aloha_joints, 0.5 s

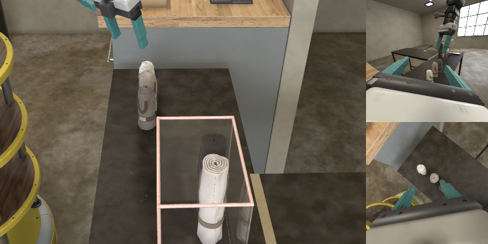R joints -30 28 -26 106 27 39 115, 618 -28 226, 19 25 -95, 79 -61 0, 80. L joints 47 38 6 123 80 78 -3, 547 220 238, 59 -81 -7, -78 -55 -29, 110. Camera 694 -1105 770, 5 80 -60, 100 -5 2
[0.828, 0.668, 0.105, 2.150, 1.389, 1.355, -0.058, 1.00, -0.522, 0.496, -0.462, 1.850, 0.463, 0.680, 2.004, 0.73]

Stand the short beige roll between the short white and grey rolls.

done
